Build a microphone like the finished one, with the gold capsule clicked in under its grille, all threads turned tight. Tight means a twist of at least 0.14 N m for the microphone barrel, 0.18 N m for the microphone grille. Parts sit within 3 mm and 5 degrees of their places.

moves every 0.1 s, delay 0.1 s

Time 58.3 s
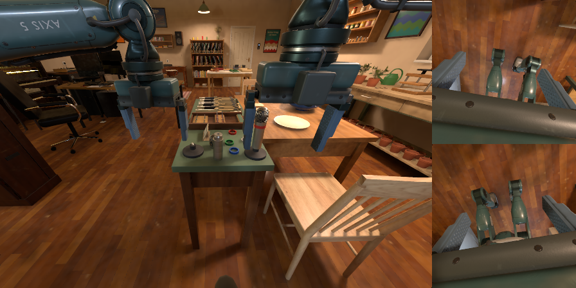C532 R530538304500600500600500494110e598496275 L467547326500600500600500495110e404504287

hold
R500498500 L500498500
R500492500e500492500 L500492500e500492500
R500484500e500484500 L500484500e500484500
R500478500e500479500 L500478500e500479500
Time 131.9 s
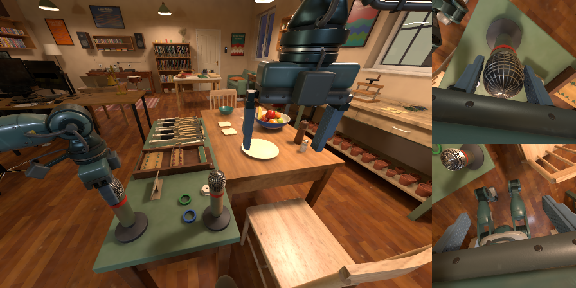C532 R530538304500600500600500494110e598496275 L429587317500600500428500570059e374532265

L500501500500438499500
L500500500500438500500e500497499
L500500500500438500500
L500500500500438500500
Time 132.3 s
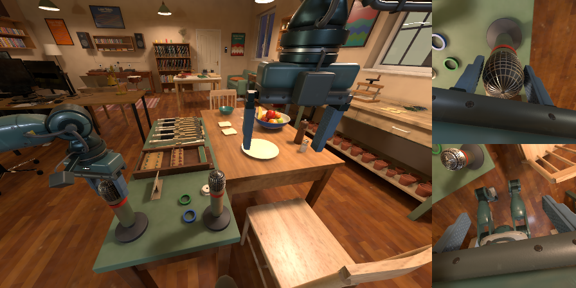C532 R530538304500600500600500494110e598496275 L429587317500600500401500488059e374531265

L500500500499438499500e500497499
L500500500499438499500
L500500500500438500500
L500500500500438500500
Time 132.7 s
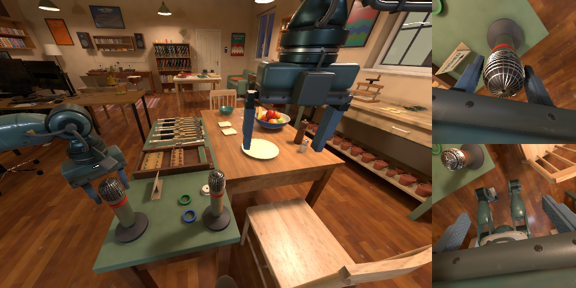C532 R530538304500600500600500494110e598496275 L429587317500600500439500421059e374531265

L500500500499439500500e500496499
L500500500499438500500
L500500500500442500460
L500500500500463500460
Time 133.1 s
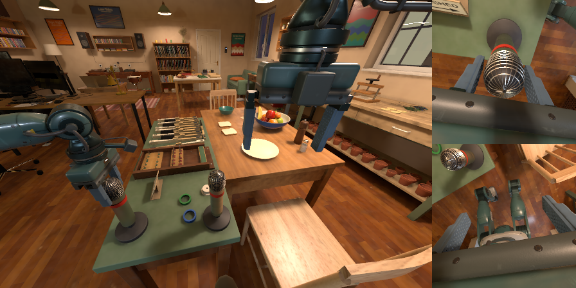C532 R530538304500600500600500494110e598496275 L429587317500600500523500403058e375530265

L500500500500485500460
L500500500500498500490
L500500500500504500490
L500502500500525500490
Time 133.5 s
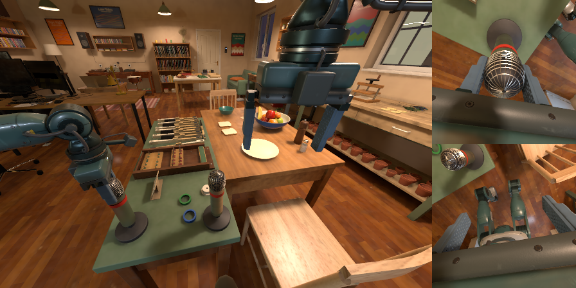C532 R530538304500600500600500494110e598496275 L429587316500600500542500409050e374530265

L500504500500548500500e500500500
L500504500500560500500
L500504500500563500500
L500504500500563500500
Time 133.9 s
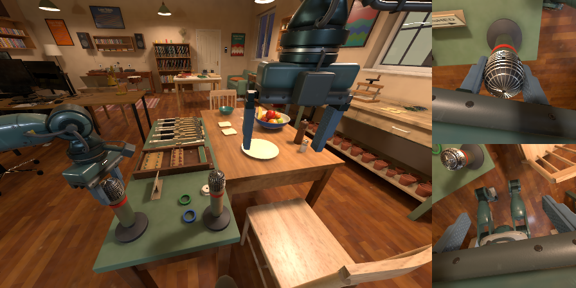C532 R530538304500600500600500494110e598496275 L429587317500600500467500406050e374531265

L500504500500562500500e500500500
L500504500501562500500
L500504500501562500500
L499504500501562500500
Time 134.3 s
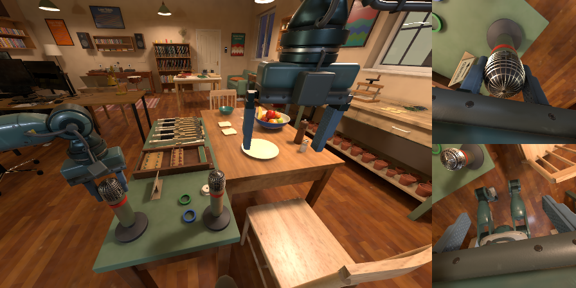C532 R530538304500600500600500494110e598496275 L429587317500600500410500456050e374531265

L499504500501562500500e499502499
L499504500501563500500e499500498
L499504500501563500500
L499504500501563500500
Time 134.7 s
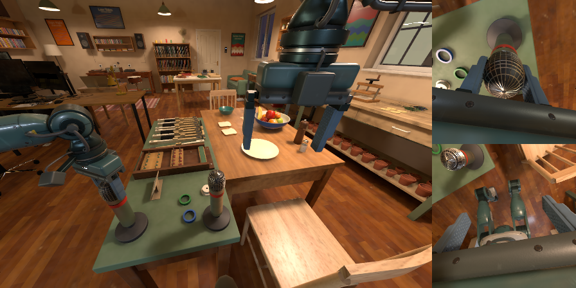C532 R530538304500600500600500494110e598496275 L429587317500600500415500552050e374531266

L499504500501563500500
L499504500501562500500e499502499
L499504500501562500500e499500498
L499504500501563500500
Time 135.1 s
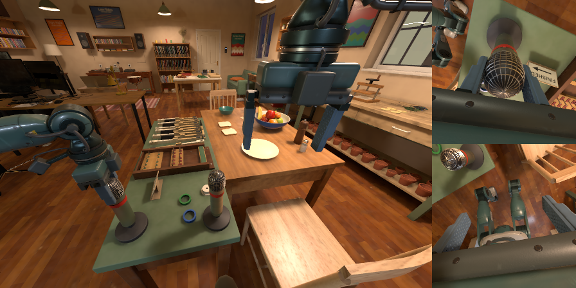C532 R530538304500600500600500494110e598496275 L429587317500600500477500597050e374532266

L499504500501563500500
L499504500501563500500
L499504501501562500500e498502498
L499504501501562500500e499502499
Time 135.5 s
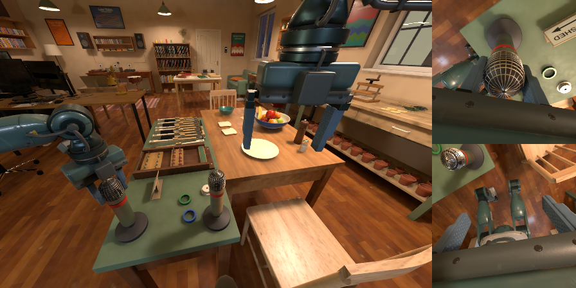C532 R530538304500600500600500494110e598496275 L429587316500600499562501579050e374533266

L499504501501563500500e499502499
L499504501501563499500e499502498
L499504501501563499500e499502498
L500502501501562499500e499504499
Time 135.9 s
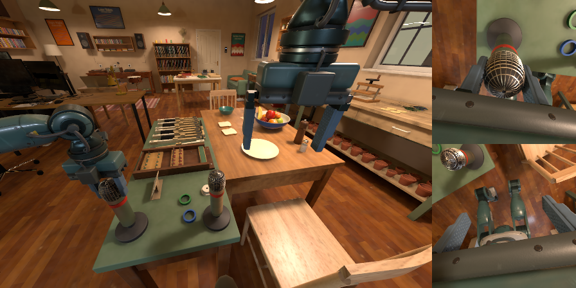C532 R530538304500600500600500494110e598496275 L429587317499600499599501489050e374533266

L500501501501558499500
L500500501501537499500
L500500501501515499500
hold
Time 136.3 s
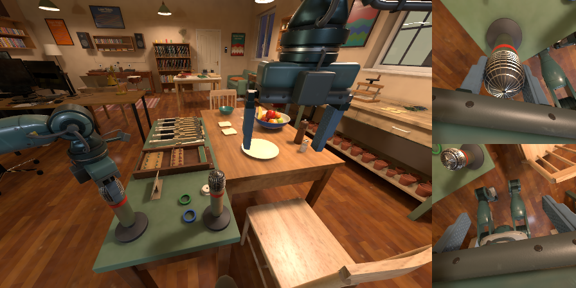C532 R530538304500600500600500494110e598496275 L429587316499600500579501439050e374534266

hold
L500500501500500499510
L500500501500500499509
hold
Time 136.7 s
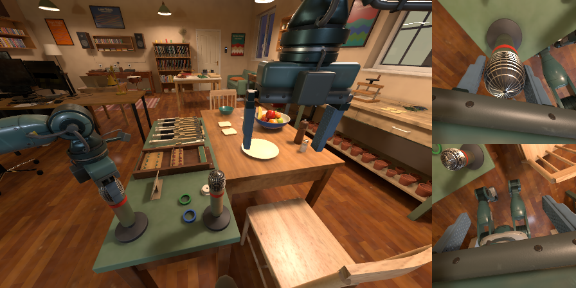C532 R530538304500600500600500494110e598496275 L429587317500600500579500438059e374534266

hold
L500500499500496500500
L500500499500475500500e500498499
L500500500500452500500
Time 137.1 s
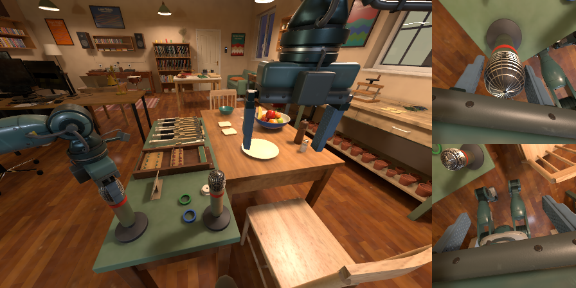C532 R530538304500600500600500494110e598496275 L429587316500600500587500450059e374534266

L500500500500441500500
L500500500500438499500e500496498
L500500500500438499500
L500500500500439500500
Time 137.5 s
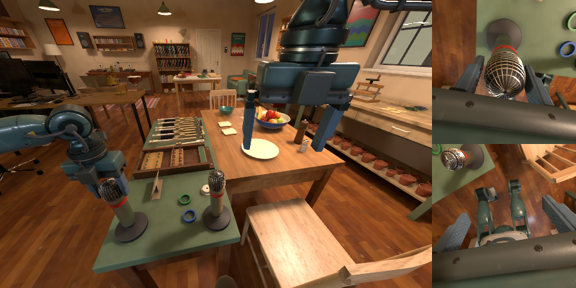C532 R530538304500600500600500494110e598496275 L429587317500600500594500534059e374533265

L500501500499438500500
L500500500499438500500
L500500500500438500500e501496500
L500500500500438500500
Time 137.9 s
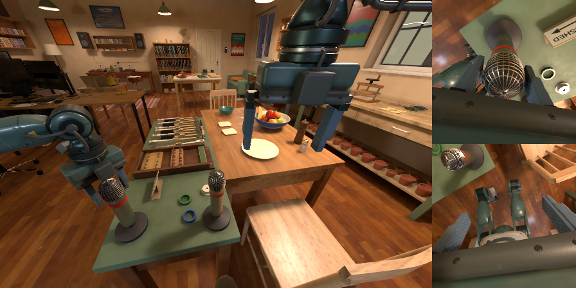C532 R530538304500600500600500494110e598496275 L429587316500600500542500591059e374533265

L500500500500437499500
L500500500500439499500
L500500500500439500500e501496500
L500500500499438500500
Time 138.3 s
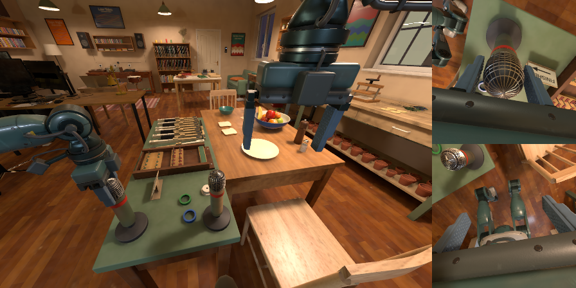C532 R530538304500600500600500494110e598496275 L429587316500600500456500590059e374533265

L500500500500438500500
L500500500500438500500
L500500500500438500500
L500500500500438499500e501496499
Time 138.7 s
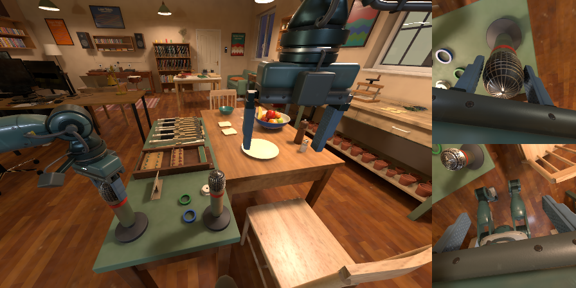C532 R530538304500600500600500494110e598496275 L429587316500600500401500510059e374532265

L500500500500438499500
L500500500499438500500
L500500500499437500500
L500500500500439500500e501497500
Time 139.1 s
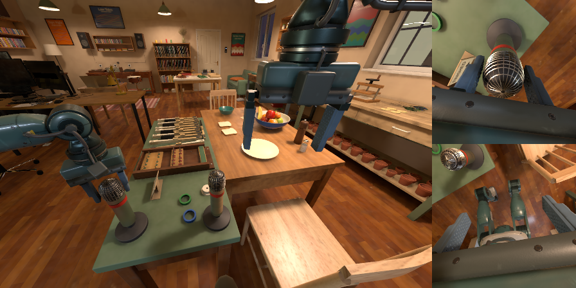C532 R530538304500600500600500494110e598496275 L429587317500600500423500437059e374531265

L500500500500439500500
L500500500499438500500
L500500500499438499500
L500500500500442499460e500496498
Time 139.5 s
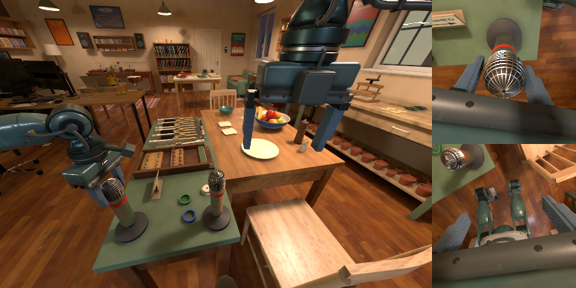C532 R530538304500600500600500494110e598496275 L429587317500600500513500401059e374530265

L500500500500464500460
L500500500500485500460
L500500501500497500490
L500500501500504500490
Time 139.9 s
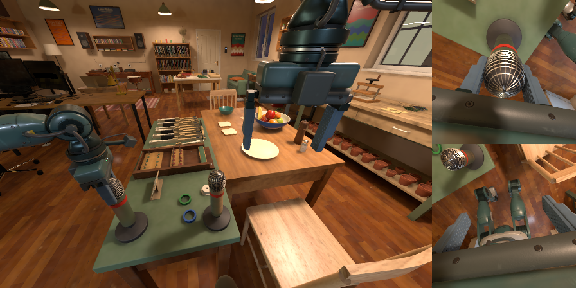C532 R530538304500600500600500494110e598496275 L429587316500600500544500410050e375529265

L500502501500526500490
L500503500500548500500
L500504500500559500500
L500504500501563500500e500502500
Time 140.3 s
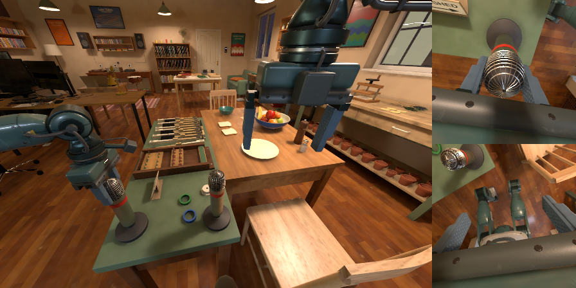C532 R530538304500600500600500494110e598496275 L429587317500600500501500400050e374530265

L500504500501564500500
L500504500501563500500
L500504500501562500500
L500504499501562500500e499500498
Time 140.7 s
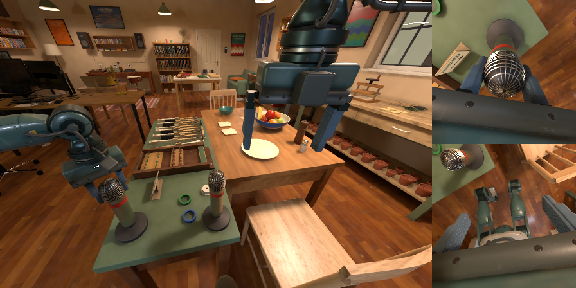C532 R530538304500600500600500494110e598496275 L429587317500600499416500446050e374531266

L500504499501564500500
L500504499501563500500
L500504499501562500500
L499504499500563500500
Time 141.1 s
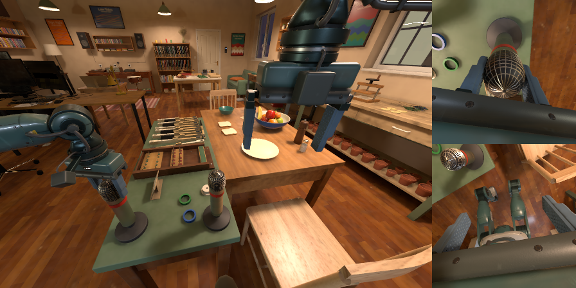C532 R530538304500600500600500494110e598496275 L429587317500600500405500532050e374531266

L499504499500564500500e499502499
L499504499500563500500e499499498
L498504499500563500500
L498504499500563500500
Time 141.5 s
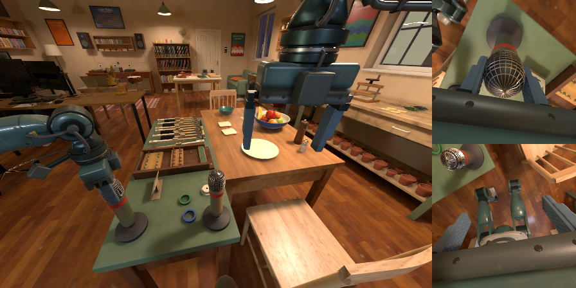C532 R530538304500600500600500494110e598496275 L429587317500600500467500594050e374532266

L498504499501562501500
L498504500501562501500e499502499
L498504500501563500500e500500499
L498504501501563500500
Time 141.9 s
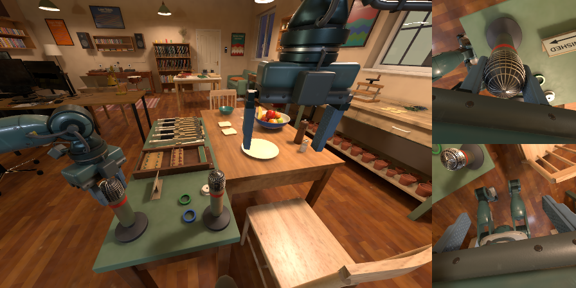C532 R530538304500600500600500494110e598496275 L429588316500600499552500585050e374532266

L498504501501563500500
L498504501501563500500
L499504501502563500500e499502498
L499504501501563500500e499502499
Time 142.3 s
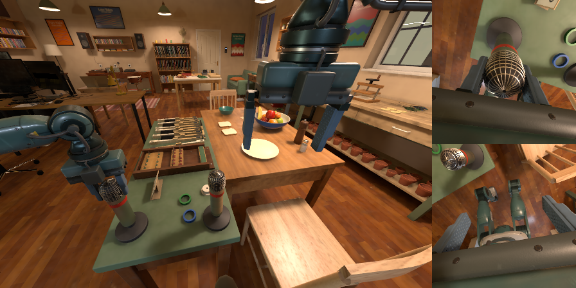C532 R530538304500600500600500494110e598496275 L429588316499600500599501513050e374533266

L499502501501564499500e500501499
L500500501500558499500
L500500501500537500500
L500500501500516499500
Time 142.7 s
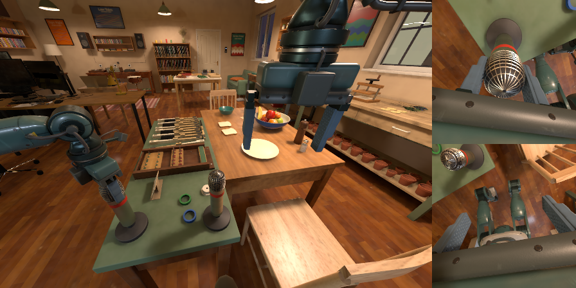C532 R530538304500600500600500494110e598496275 L429588316500600500583500444050e374533266

hold
hold
L500500501500500500510
hold
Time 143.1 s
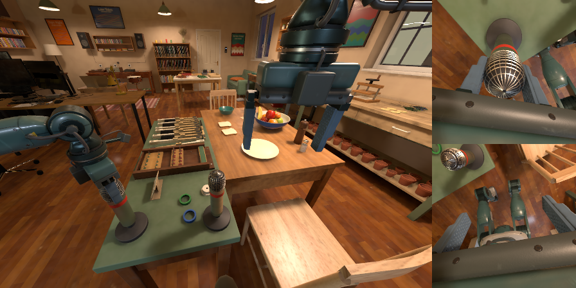C532 R530538304500600500600500494110e598496275 L429588317499600500579500439055e374534266

hold
hold
L500500499500497499500
L500500500500479499500
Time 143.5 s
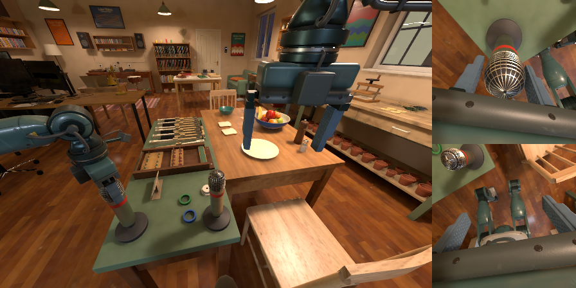C532 R530538304500600500600500494110e598496275 L429588317500600500580500440060e374534265

L500500500500459500500
L500500500500448500500
L501500500500447500500e501496500
L500500500500447500500
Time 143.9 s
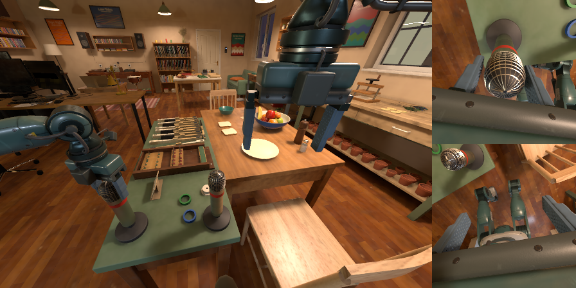C532 R530538304500600500600500494110e598496275 L429588316500600500600500502060e374534265

L500500500499446500500
L500500500499446499500
L500500500500446499500e500498499
L500500500500446500500
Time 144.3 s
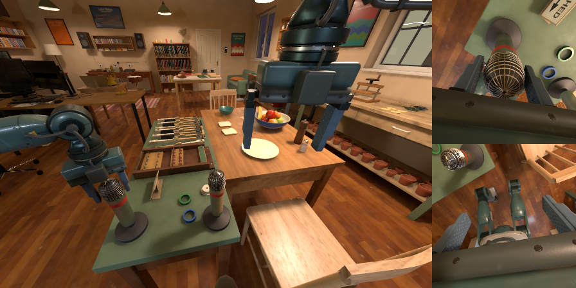C532 R530538304500600500600500494110e598496275 L429587317500600500569500572060e374533265

L500500500500447500500
L500500500500447500500
L500500500500447500500e500497499
L500501500499446500500
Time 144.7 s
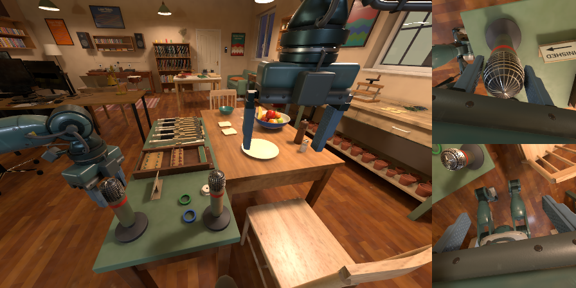C532 R530538304500600500600500494110e598496275 L429588316500600500500500600060e374532265

L500500500500449499460
L500500500500468500460
L500500500500488500460
L500500500500498500460
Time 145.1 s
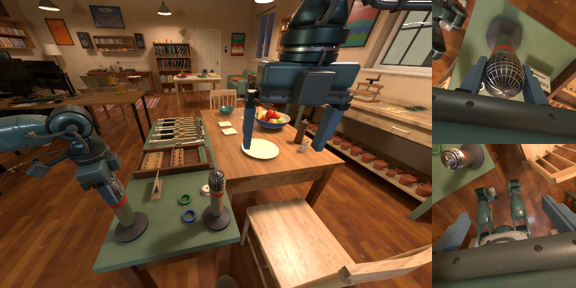C532 R530538304500600500600500494110e598496275 L429588317500600500454500589051e374532265

L500501500500503500490
L500504500500521500490
L500507500500540500490e500500500
L500508500500550500500
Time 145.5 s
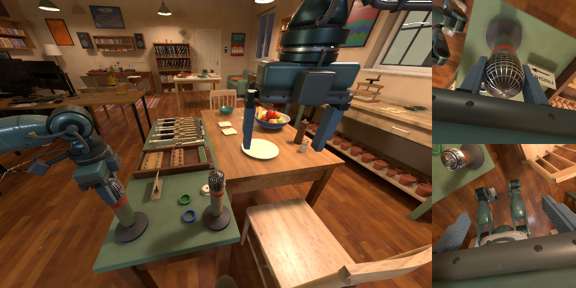C532 R530538304500600500600500494110e598496275 L429588317500600500479500598050e374532266

L500508500500552500500
L500508500501552500500
L500508500501552500500
L500508500501552500500e499500498
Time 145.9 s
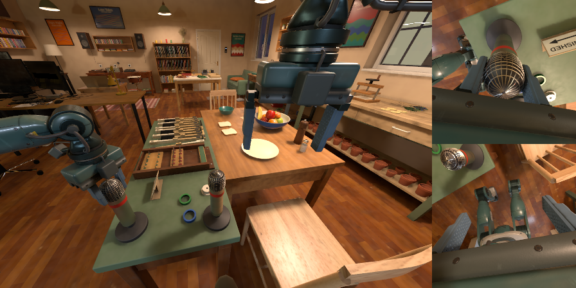C532 R530538304500600500600500494110e598496275 L429588317500600500551500586050e374533266

L500508500501552500500
L500508500501552500500
L500508500501552500500
L500508499501548500500
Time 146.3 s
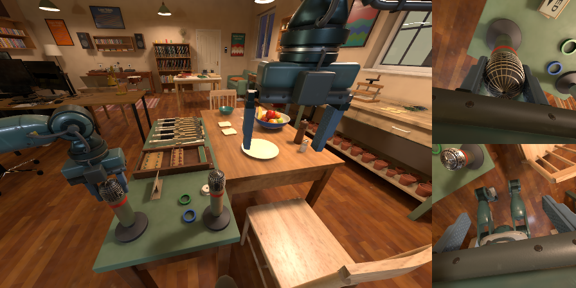C532 R530538304500600500600500494110e598496275 L429588317499600500596500529050e374533266

L500508499500541500500
L500508499500532500500
L500508499500524500500e499501499
L499508499499515500500e500500500
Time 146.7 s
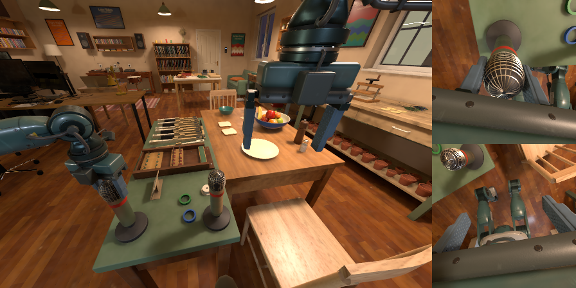C532 R530538304500600500600500494110e598496275 L429588317500600501599501487051e374534266

Le500500500
hold
hold
L499503499499501500500
L499501499499500500514
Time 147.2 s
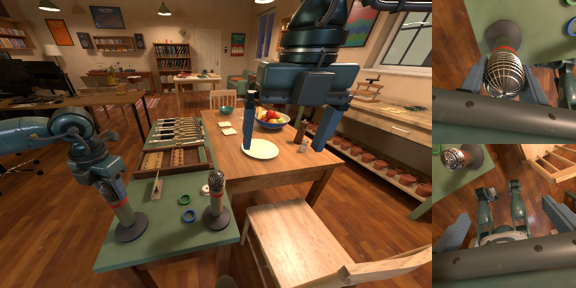C532 R530538304500600500600500494110e598496275 L429588317500600501598500479050e374534266

L499500499
hold
L500500500
hold
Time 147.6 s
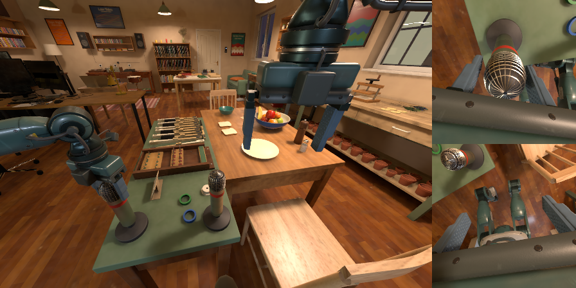C532 R530538304500600500600500494110e598496275 L429588316500600500598500479064e374534265

hold
L500489500500500500519
L500477499
L501464498
L501457493
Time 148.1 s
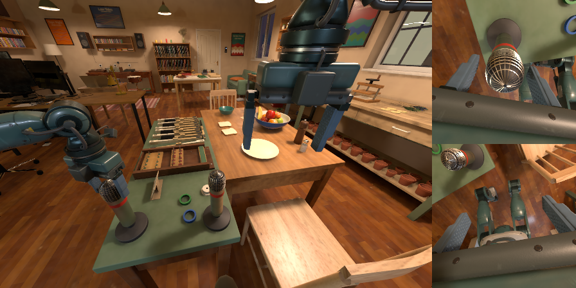C532 R530538304500600500600500494110e598496275 L429584316500600500598500479078e374533265

L500455482e499488491
L500459470
L500465464
L501472465
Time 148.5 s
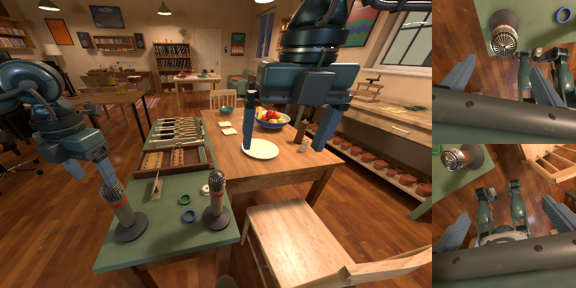C532 R530538304500600500600500494110e598496275 L429564308500600500598500479083e373528260

L501482472
L500492479
L500498489
L500500496
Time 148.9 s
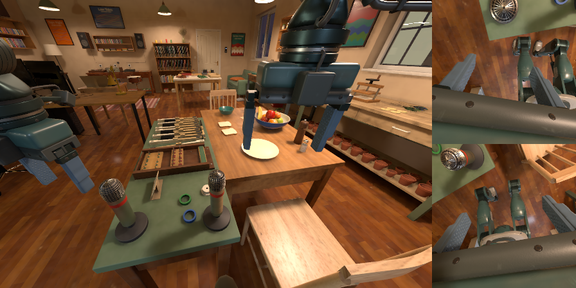C532 R530538304500600500600500494110e598496275 L429557297500600501598500479083e372529257

hold
hold
hold
hold
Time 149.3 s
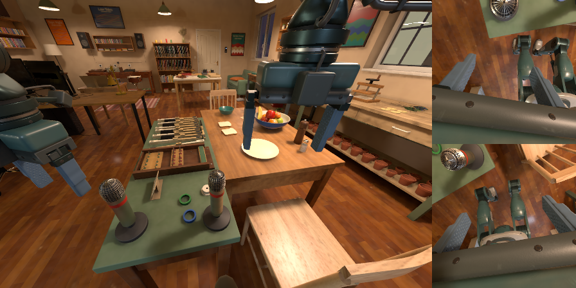C532 R530538304500600500600500494110e598496275 L429557296500600500598500479083e372529257

hold
hold
hold
hold
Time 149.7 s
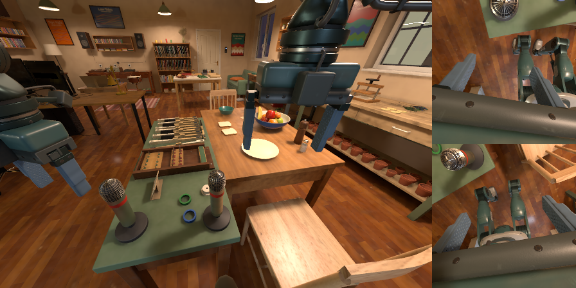C532 R530538304500600500600500494110e598496275 L429557296500600500598500479083e372529257

done
